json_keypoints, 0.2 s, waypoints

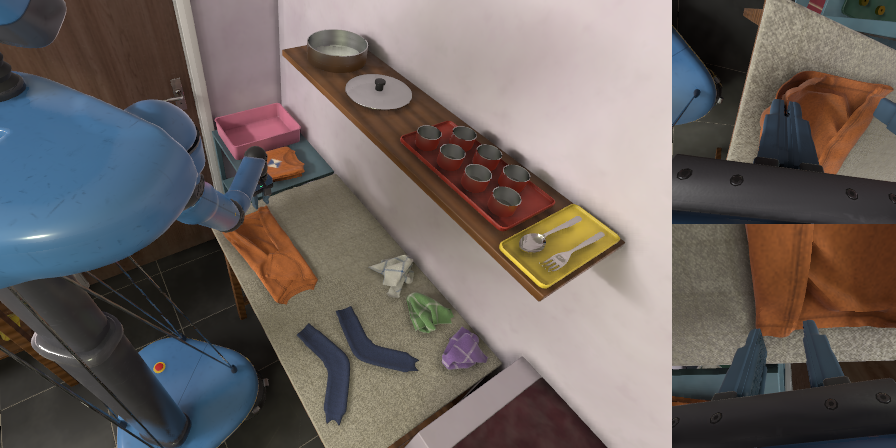R 593 -161 60, -1 0 -100, -80 60 0, 37. L 454 -52 89, 22 -16 -96, 77 -58 27, 3. Base. Camera -389 -605 1147, 66 9 -75, 22 -97 7
{"right": {"points": [593.6, -160.5, 180.4, 615.8, -177.9, 60.3, 570.0, -143.6, 60.5]}, "left": {"points": [427.7, -32.3, 204.0, 462.8, -58.5, 91.7, 444.9, -45.1, 85.4]}, "base": [0.0, 0.0, 0.000]}

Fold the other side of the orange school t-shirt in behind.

{"right": {"points": [588.8, -156.2, 174.5, 611.2, -173.4, 54.4, 565.4, -139.1, 54.6]}, "left": {"points": [427.4, -32.1, 204.1, 463.2, -58.8, 92.0, 444.1, -44.5, 85.3]}, "base": [-0.1, 0.0, 0.000]}
